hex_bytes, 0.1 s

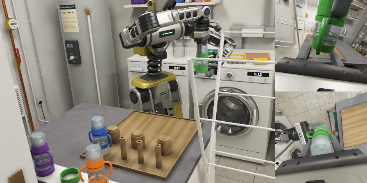R 297 359 1408, 0 100 0, -51 0 -86, 57. L 292 459 1401, -60 1 -80, -80 0 60, 59. Base. Camera 655, -3 36 93, 100 8 0

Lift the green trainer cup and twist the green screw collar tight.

8008008008008008005A38008008008008008008DF800800800
